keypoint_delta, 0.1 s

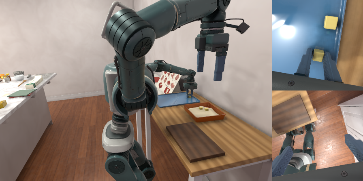R 231 131 515, 0 100 0, 5 0 -100, 110. L 446 543 1314, 0 100 1, 100 0 0, 24. Base. Camera 563, -2 33 94, 100 5 0

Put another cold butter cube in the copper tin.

L500500500495500500504500500 B500500500
